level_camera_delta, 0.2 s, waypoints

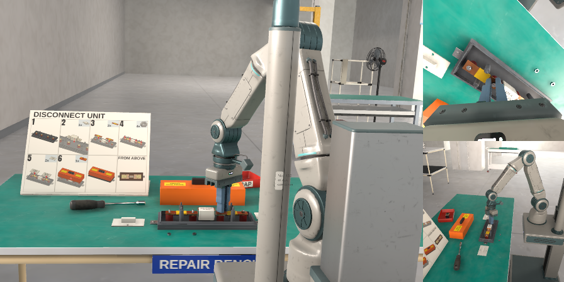R 49 438 1303, 0 100 -1, -68 -1 -74, 9. Base. Camera 1339, 1 18 98, 100 -4 0

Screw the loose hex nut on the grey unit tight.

R499501499500524500491 B500500500
